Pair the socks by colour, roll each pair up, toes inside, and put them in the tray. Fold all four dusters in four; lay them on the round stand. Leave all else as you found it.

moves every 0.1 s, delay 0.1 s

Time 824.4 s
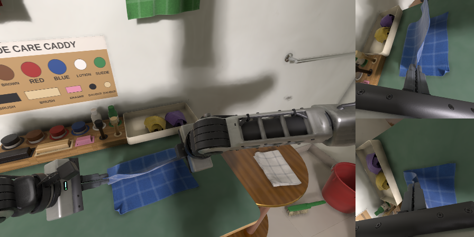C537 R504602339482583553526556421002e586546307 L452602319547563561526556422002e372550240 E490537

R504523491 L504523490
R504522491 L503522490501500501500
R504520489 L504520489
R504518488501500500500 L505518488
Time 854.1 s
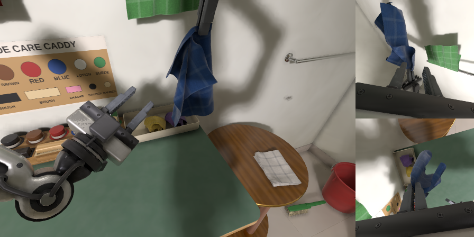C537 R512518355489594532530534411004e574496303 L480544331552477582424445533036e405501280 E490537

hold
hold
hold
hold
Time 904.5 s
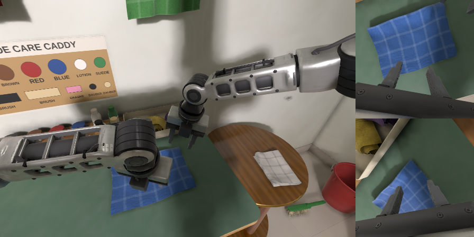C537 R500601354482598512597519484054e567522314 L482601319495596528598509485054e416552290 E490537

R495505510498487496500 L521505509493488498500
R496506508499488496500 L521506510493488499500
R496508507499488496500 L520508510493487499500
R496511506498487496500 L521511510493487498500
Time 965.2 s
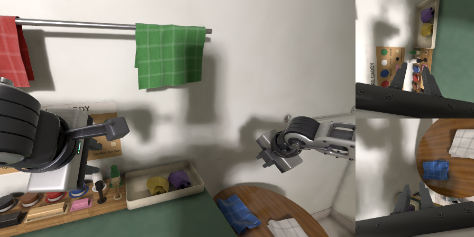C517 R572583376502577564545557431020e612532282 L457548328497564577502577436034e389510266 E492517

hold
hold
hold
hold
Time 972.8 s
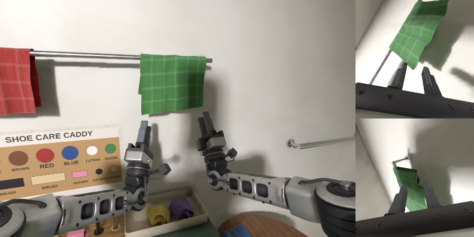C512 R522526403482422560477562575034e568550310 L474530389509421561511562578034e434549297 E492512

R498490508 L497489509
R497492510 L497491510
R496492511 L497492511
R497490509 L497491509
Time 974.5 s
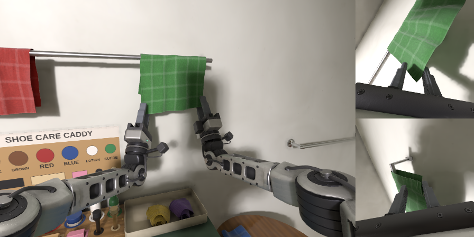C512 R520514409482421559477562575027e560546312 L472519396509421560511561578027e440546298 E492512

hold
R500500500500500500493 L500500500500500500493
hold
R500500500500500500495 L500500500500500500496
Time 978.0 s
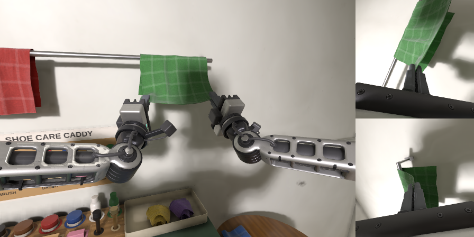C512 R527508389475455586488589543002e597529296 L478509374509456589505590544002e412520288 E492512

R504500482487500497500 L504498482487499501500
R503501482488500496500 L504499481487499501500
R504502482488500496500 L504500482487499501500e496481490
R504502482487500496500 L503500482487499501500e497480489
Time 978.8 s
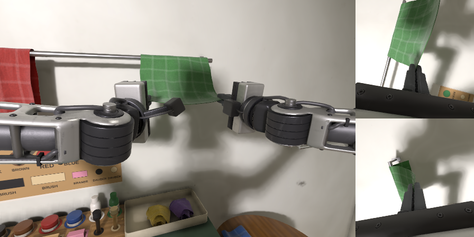C512 R530509372471493596498600507002e607516282 L481509357508493599502600507002e408506280 E492512

R504504479487500497500e506485483 L503503478487499497500
R505504478487500497500 L504504477488500497500
R505505477487500496500 L505504476488500497500
R503505477487500496500 L504504476487500497500
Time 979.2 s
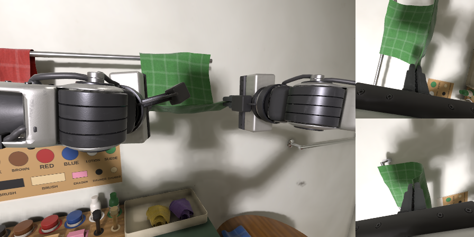C512 R532511362471512595503599488002e610511274 L482511347508511599506599488002e407503277 E492512

R503504477487501496500 L504505477487500497500
R502504477487500496500 L502504478487499497500e500490492
R500505479488500496500 L500504480487499497500e499491492
R498505481488500496500 L499504482487500497500
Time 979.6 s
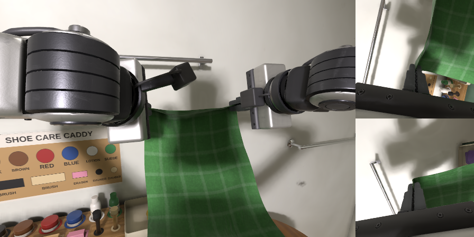C512 R532513353473529592508596472002e611509270 L483513338508528596510595472002e408500274 E492512

R495505484487500496500 L496505485487500497500
R493505487487500497500 L493505487488500497500
R490506488489500497500e490491506 L490506488488500496500
R487508487490500497500e489491508 L487508488487500496500
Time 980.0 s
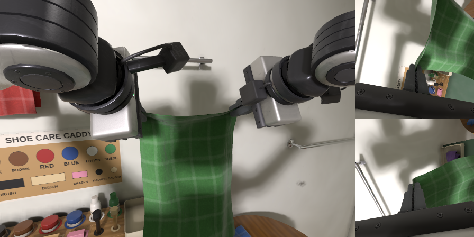C512 R529515346475548584514588454002e607503270 L480515331510547588514587452002e404499271 E492512

R484511487490500497500 L484511487487500496500
R483512486490500497500 L482513486488500496500
R481514486490500497500 L481514485488500496500
R479515486490500497500 L480515485487500496500
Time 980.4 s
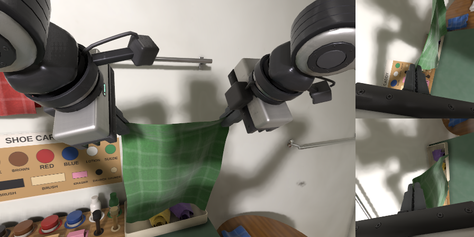C512 R523520341477560577517580443002e603500273 L474520326513560579519577439002e398502269 E492512

R478516485490500497500 L479515485487500497500
R478516484490500497500 L478516485487500497500
R479515485490500497500e478487507 L478515485488500496500
R479513486491500497500 L479514486489500496500
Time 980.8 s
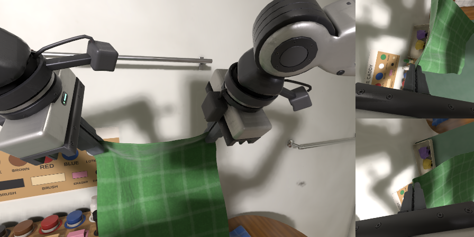C512 R513527334480572567520570431002e595495277 L464526319516573566522563425002e390507264 E492512

R483510489493500498500 L483511489491500498500
R488508492495500498500 L488508492494500499500e492504490
R494505496497500499500 L494504496497500499500
hold
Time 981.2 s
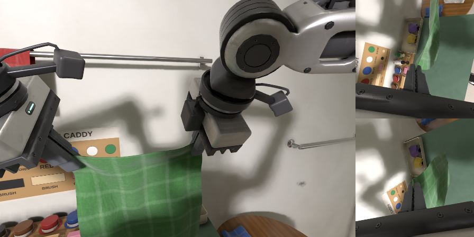C512 R507531330483578560522562425002e587491279 L458531315519579558524553419002e384512259 E492512

L500500500
hold
hold
hold
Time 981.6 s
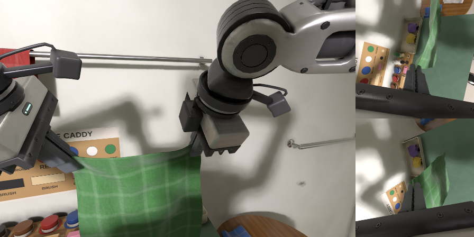C512 R507531330483579559522562425002e586491280 L457531315519580557524553419002e384512259 E492512

hold
hold
hold
E499511
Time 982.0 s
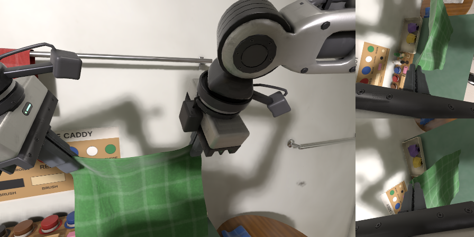C512 R507531330483579559522562425002e586491280 L457531315519580557524553419002e384512259 E492512

E497535
E495565
E493586
E493585
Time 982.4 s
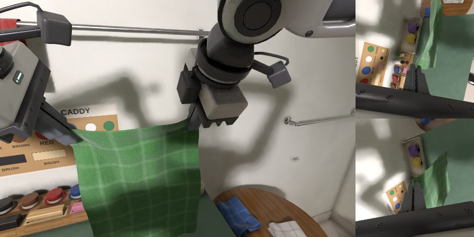C521 R505528330482579559523562425002e585487281 L456527315518580558525553419002e383508257 E491522

E495563
hold
hold
hold
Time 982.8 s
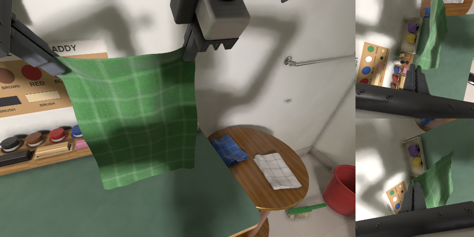C536 R503522332481579559525562426002e584481285 L454522315517580558527553420002e383503257 E490537

hold
hold
hold
hold
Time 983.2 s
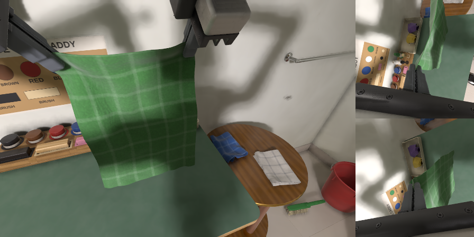C537 R503522332480579559525562426002e584481285 L454522315517580558527553420002e383503257 E490537

hold
hold
hold
hold
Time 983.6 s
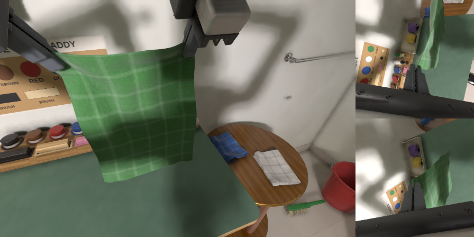C537 R503522332480579559525562426002e584481285 L454522315517580558527553420002e383503257 E490537

hold
hold
hold
hold
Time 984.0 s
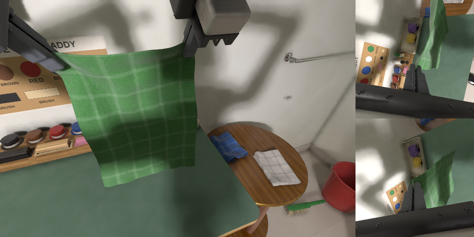C537 R503522332480579559525562426002e584481285 L454522315517580558527553420002e383503257 E490537

hold
hold
hold
hold
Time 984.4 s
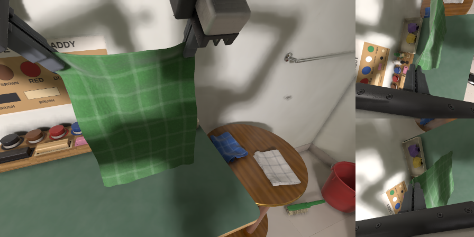C537 R503522332480579559525562426002e584481285 L454522315517580558527553420002e383503257 E490537

hold
hold
hold
hold
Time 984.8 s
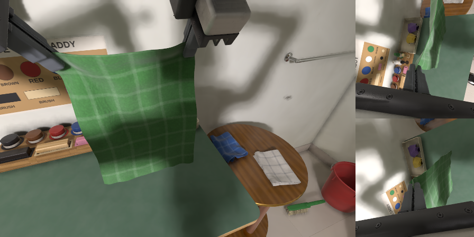C537 R503522332480579559525562426002e584481285 L454522315517580558527553420002e383503257 E490537

hold
hold
hold
hold
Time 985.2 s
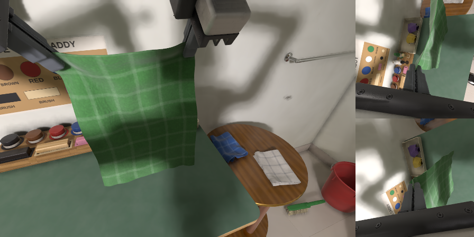C537 R503522332480579559525562426002e584481285 L454522315517580558527553420002e383503257 E490537

hold
hold
hold
hold
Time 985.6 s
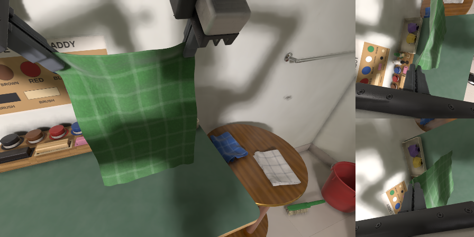C537 R503522332480579559525562426002e584481285 L454522315517580558527553420002e383503257 E490537

hold
R501501498499500500500 L501502498499499500500
R502503496498500500500 L502504496498499500500
R504506494497500499500 L503506494498500500500
R505508492496500499500 L503508492497500499500
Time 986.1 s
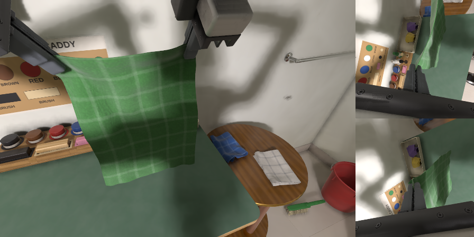C537 R503523331481580557525561425002e585482285 L455523314516580557528552419002e383503257 E490537

R505509491495499498500 L503510491497500499500
R505510490495499498500 L503510490497500499500
R505510491495500499500 L503511490497500499500
R505510492496500499500 L503511491497500499500
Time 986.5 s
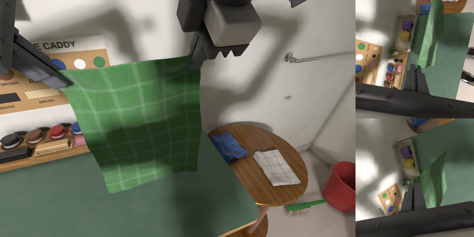C537 R506527327482584551527554420002e587483286 L456527310518583553529548417002e382504256 E490537

R504511492497500499500 L503511492497500499500
R503511492498500499500e502499498 L503511492
R503511492498500499500 L502511492498500500500
R502510493 L502510493
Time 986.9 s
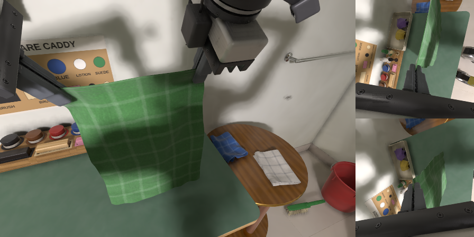C537 R507532324483586548528551419002e588484285 L457532307518584551529545416002e382505256 E490537

R502508495 L502508495499500499500
R501506497499500500500 L501505497499500499500
R500503498 L500502498
R500501499
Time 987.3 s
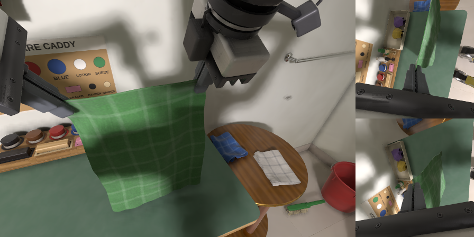C537 R508535322483587547528550418002e588484285 L458535305519585550529543415002e381506256 E490537

hold
L500500500
hold
hold
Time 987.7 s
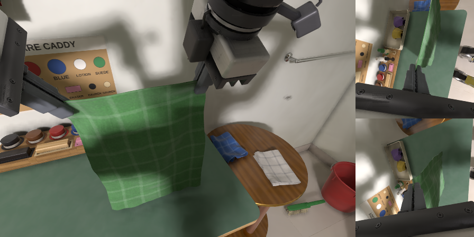C537 R508535321483587547528550418002e588484285 L458535305519585550529543415002e381506256 E490537

hold
hold
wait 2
R500504502 L499504502
R499509505 L498509505
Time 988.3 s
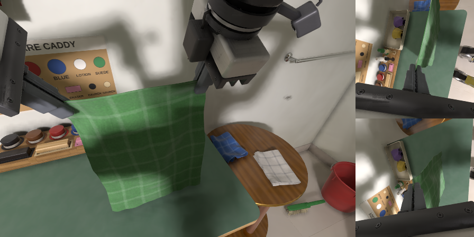C537 R508535321483587547528550418002e588484285 L458535305519585550529543415002e381506256 E490537

R497515509500501499500 L497514509
R496518512 L496517511501500500500
R495519514 L495519513
R495519516501500500500 L494519515501500501500
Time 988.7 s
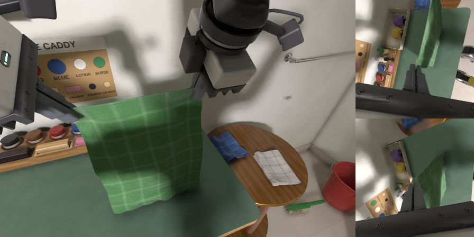C537 R507541325484587547528550418002e586486289 L457541308519584550529544415002e380509257 E490537

R494519517e492504509 L494519517501500501500
R494518517 L494518517502500501500
R494517518501500500500 L493517518e498507501
R494517518 L493517518502500500500
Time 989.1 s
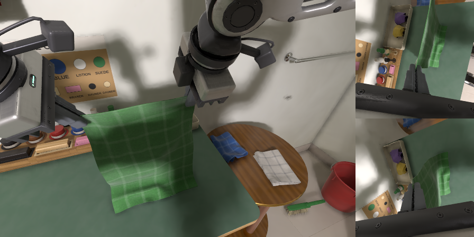C537 R504549332484586548528550418002e583488293 L455549315518584552528546416002e379514258 E490537

R494517518501500501500 L493517518
R494517519 L493516518502500500500
R494516519 L493516519502500501500
R494516519501500500500 L493517519
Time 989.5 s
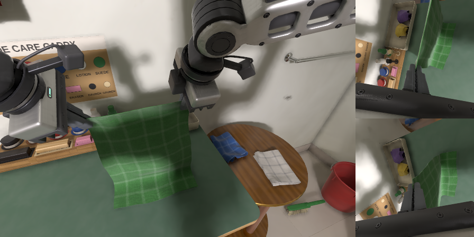C537 R501557341484586549527552419002e578493299 L451557324518582554528548417002e379519260 E490537

R494517518 L494517518501500501500
R494517518501500500500e489507508 L493517518
R494517518 L494517517502500500500
R494518517 L494517517
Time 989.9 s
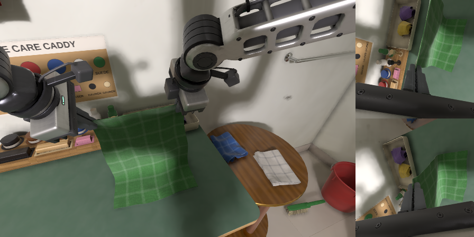C537 R498564349484585550527553420002e573496304 L448564332517582555528550418002e379523262 E490537

R495518517 L494518517
R495518517 L494518517e503506506
R494518517 L494518517501500500500e503503505
R494518517 L493518516e504505506
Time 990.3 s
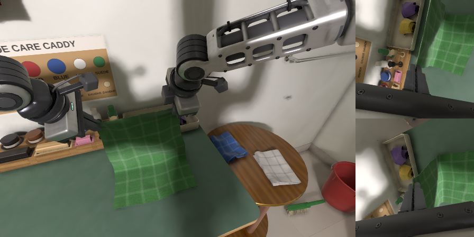C537 R496571356484585550527553419002e570500307 L446571339517581556528551418002e380525264 E490537

R494519517 L493518516501500501500e503509506
R495518517 L494518517
R495518517 L494519517
R495518516 L494518516501499500500
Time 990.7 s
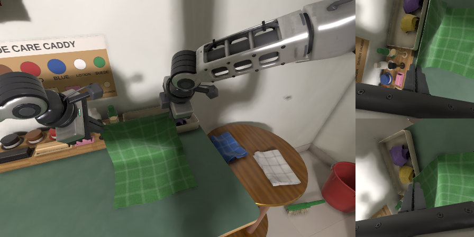C537 R493581364484585550527553420002e564508311 L443581347516581557527552419002e382530267 E490537

R495518516 L494517515
R495517515 L494516514501500500500
R496513512 L495514512
R498509508 L496510508
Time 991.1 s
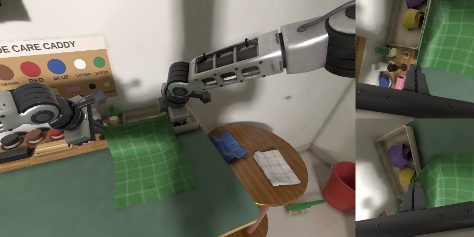C537 R491588371484585550527553419002e559514314 L441588354516580558527553420002e384533270 E490537

R499505504 L498504504
hold
L500500500
hold
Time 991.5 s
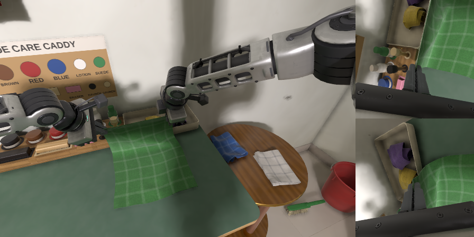C537 R491590373484585550527553420002e558515314 L440590356516580558527553420002e384534270 E490537

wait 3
R502496498 L501496498
R503492494e505491497 L502492495
R505488490e509487495 L504488491
R506486487500500501500e511487495 L506487488
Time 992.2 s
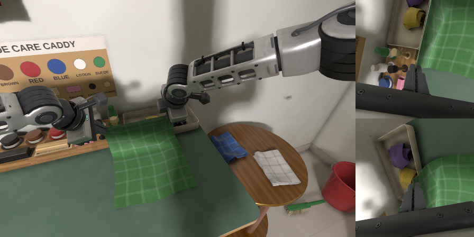C537 R491588371483585550527553420002e559513314 L441588354516580558527553420002e384533270 E490537

R508490483 L508491485
R510497480 L509497483
R510502478 L509502481501500500500
R510504478501499500500 L510504480
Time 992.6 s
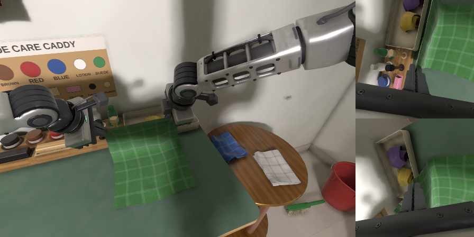C537 R495585363483584551527553420002e565509311 L445585347516580558527553420002e383532268 E490537

R510505479 L509505479e497500496
R510506479 L509506480500500501500e497500497
R509508479 L508508480e497502497
R509510479500500500500 L508510480501500500500
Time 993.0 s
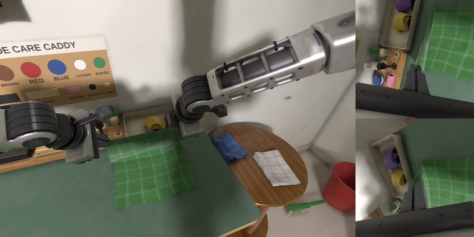C537 R500588353482584551527554421002e572508309 L449588337516579559527554421002e381533266 E490537

R509511480 L508511482
R509514482501501500500e512513501 L508514483
R508517484e511516502 L507516484
R507517484 L506517485501500501500
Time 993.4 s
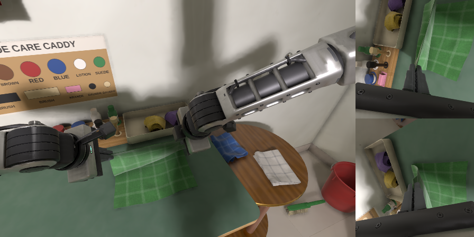C537 R503593344482583552526555421002e576512309 L452593330516578560527555421002e380536265 E490537

R506517485501500500500 L505518486
R506519486 L505519486
R505521488 L505520487
R504521488500500500500e505521503 L504521488501500500500
